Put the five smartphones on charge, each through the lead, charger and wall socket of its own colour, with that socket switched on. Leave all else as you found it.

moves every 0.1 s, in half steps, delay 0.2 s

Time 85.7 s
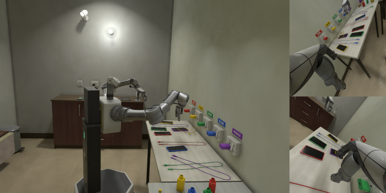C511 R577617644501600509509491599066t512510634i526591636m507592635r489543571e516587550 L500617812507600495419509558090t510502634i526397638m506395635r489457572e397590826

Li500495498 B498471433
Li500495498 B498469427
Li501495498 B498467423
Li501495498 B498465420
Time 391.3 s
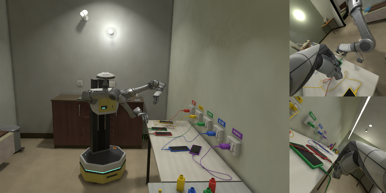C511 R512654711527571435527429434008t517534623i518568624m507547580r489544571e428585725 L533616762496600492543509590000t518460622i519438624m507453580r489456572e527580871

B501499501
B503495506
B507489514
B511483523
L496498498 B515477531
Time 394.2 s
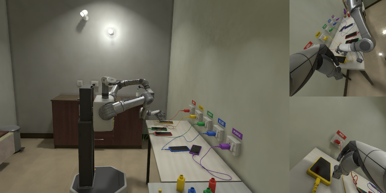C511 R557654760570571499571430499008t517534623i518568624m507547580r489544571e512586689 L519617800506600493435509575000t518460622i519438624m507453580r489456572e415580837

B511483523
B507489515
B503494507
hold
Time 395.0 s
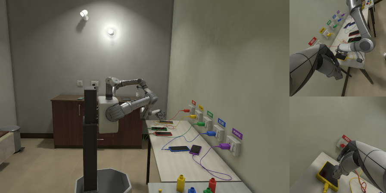C511 R557654766570571505571429505008t517534623i518568624m507547580r489544571e518586690 L515617802506600494428509569000t518460622i519438624m507453580r489456572e410580830

R513450491t501506500i501494500
R529420479t501506500e510446467
R541404465t501504498i501496498e514430450
R554400446t501512495i502488494m500500497r500500497e522426432
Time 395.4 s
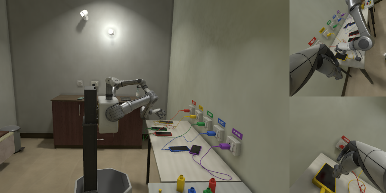C511 R559648765570571505571430505002t518538623i519564624m507547580r489544571e520579686 L516617802506600494428509569000t518460622i519438624m507453580r489456572e410580830

R564408434t500502499i500498499m499500500r500499500e525434421
R584426438t500507498i500494498m500500498r500500498e525454423
R602440451t499496502i499503502m500500502r500500501e523476436
R616456468m500500501r500500501e524500454
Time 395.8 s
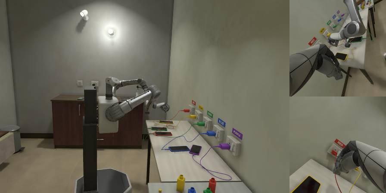C511 R572628754570571505571430505000t519544621i520559622m507547579r489543570e525565670 L516617802506600494428509569000t518460622i519438624m507453580r489456572e410580830

R621470482501498499500e523518474
R619482492i500501501e520532490
R611486497e517538504
R585492499
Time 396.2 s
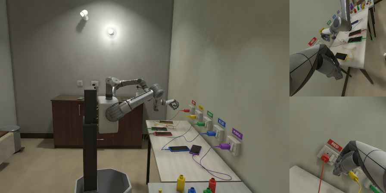C511 R597620748570571505571430506000t518541622i519561623m507547580r489543571e529566663 L516617802506600494428509569000t518460622i519438624m507453580r489456572e410580830

R557492500
R527496500
hold
R499500499
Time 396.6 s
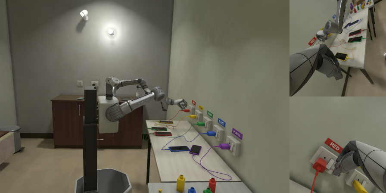C511 R614618748570571505571430506000t518541622i519561624m507547580r489543571e531571664 L516617802506600494428509569000t518460622i519438624m507453580r489456572e410580830

hold
hold
hold
hold
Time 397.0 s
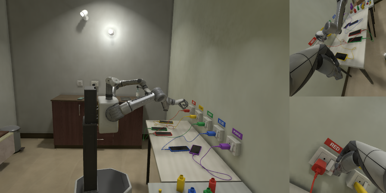C511 R614619749571571506570429506000t518541622i519561624m507547580r489543571e531572664 L516617802506600494428509569000t518460622i519438624m507453580r489456572e410580830

R497500500
hold
R497498497
hold
hold
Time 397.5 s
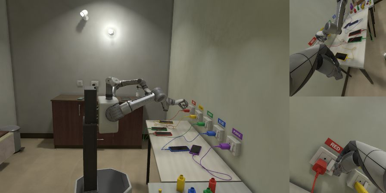C511 R614619749571571506570429506000t518541622i519561624m507547580r489543571e531572664 L516617802506600494428509569000t518460622i519438624m507453580r489456572e410580830

R500508497
R500522497
R501538499e504528513
R503548497e505534517
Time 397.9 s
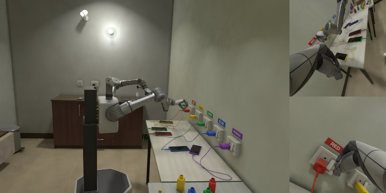C511 R614621749570571506570429506000t518541622i519561624m507547580r489543571e532574664 L516617802506600494428509569000t518460622i519438624m507453580r489456572e410580830

R506556497e508544515
R509558498e509550516
R511550498500500500500e506546516
R516538497
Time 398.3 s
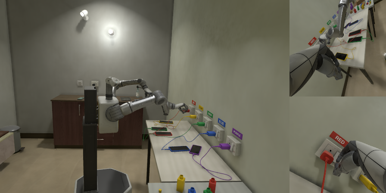C511 R616633749570571506570429506000t518541622i519561624m507547580r489543571e533581666 L516617802506600494428509569000t518460622i519438624m507453580r489456572e410580830

R517520498
R518504500
R516496499
R511496498
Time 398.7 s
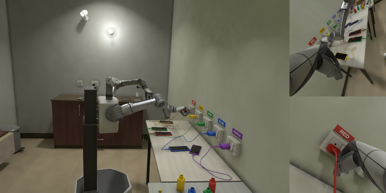C511 R620638749570571506571429506000t518541622i519561624m507547580r489543571e534587668 L516617802506600494428509569000t518460622i519438624m507453580r489456572e410580830

R511498498
R511500498
R509500498i499504502
hold
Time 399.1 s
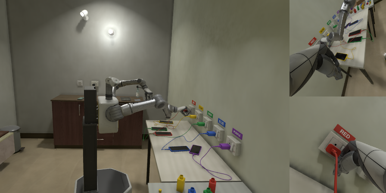C511 R622638749571571506570429506000t518541622i520558623m507547580r489543571e534588668 L515616802506600494428509569000t518460622i519438624m507453580r489456572e410580830

Ri499505502
hold
R500498497i499506502
R489496497
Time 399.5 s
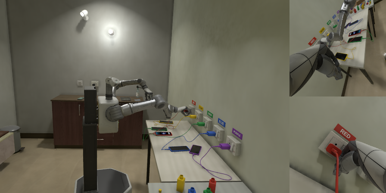C511 R622638749571570506570429506000t518541622i520558623m507547580r489543571e534589668 L516617802506600494428509569000t518460622i519438624m507453580r489456572e410580830

R475490496i498507502
R468466494i499503501e493462495
R466442493i500498499
R474420486
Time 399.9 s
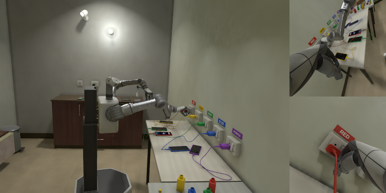C511 R619636749571571506570429506000t518541622i518564625m507547580r489543571e534584667 L516617802506600494428509569000t518460622i519438624m507453580r489456572e410580830

R484416474e493440471
R496434445e500444452
R501460418i500499500e508456431
R504482402e511468420
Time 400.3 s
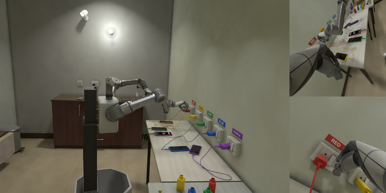C511 R615620743571570506570429506000t518541622i519562624m507547580r489543571e533571659 L516617802506600494428509569000t518460622i519438624m507453580r489456572e410580830

R505492398e511476417
R508498398i500499500e510482418
R508500398e507486418
R505502398e510502410
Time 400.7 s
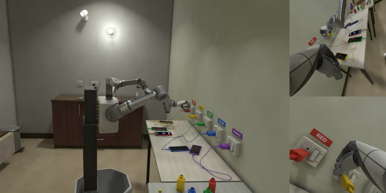C511 R616618723571570506570429506000t518541622i519562624m507547580r489543571e535564641 L516616802506600494428509569000t518460622i519438624m507453580r489456572e410580830

R506504400e512518403
R509518406e510524416
R508538417e507528437
R508562447e513538469
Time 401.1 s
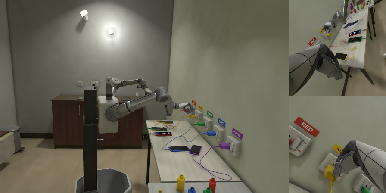C511 R618620702571571506570429506000t518541622i519562624m507547580r489543571e536565621 L516617802506600494428509569000t518460622i519438624m507453580r489456572e410580830

R508576476e522560488
R513570494e526570496
R517556495
R521530497
